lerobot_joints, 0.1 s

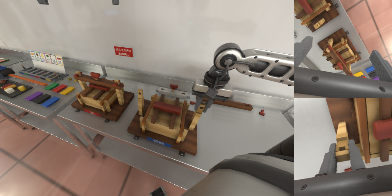R joints 87 95 -82 133 -86 94 -97, 280 -358 177, 0 0 -100, 71 70 0, 22. L joints 152 -14 -136 43 -11 107 -138, 402 -38 504, 0 0 -100, 0 100 0, 110. Torso joints 409. Base. Head -25 42. Camera 116 -35 489, 67 -32 -67, -42 -91 0
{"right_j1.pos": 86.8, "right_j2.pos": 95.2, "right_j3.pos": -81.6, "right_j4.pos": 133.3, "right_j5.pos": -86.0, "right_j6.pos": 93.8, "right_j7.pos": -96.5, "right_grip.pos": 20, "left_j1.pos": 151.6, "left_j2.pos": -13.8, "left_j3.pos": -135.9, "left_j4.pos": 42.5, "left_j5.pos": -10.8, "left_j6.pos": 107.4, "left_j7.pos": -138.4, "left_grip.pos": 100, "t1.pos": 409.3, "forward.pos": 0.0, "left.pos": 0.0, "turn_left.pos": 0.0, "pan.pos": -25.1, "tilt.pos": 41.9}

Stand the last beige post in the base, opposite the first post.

{"right_j1.pos": 86.8, "right_j2.pos": 95.2, "right_j3.pos": -81.6, "right_j4.pos": 133.3, "right_j5.pos": -86.0, "right_j6.pos": 93.8, "right_j7.pos": -96.5, "right_grip.pos": 32, "left_j1.pos": 151.6, "left_j2.pos": -13.8, "left_j3.pos": -135.9, "left_j4.pos": 42.6, "left_j5.pos": -10.8, "left_j6.pos": 107.4, "left_j7.pos": -138.4, "left_grip.pos": 100, "t1.pos": 409.4, "forward.pos": 0.0, "left.pos": 0.0, "turn_left.pos": 0.0, "pan.pos": -25.1, "tilt.pos": 41.9}
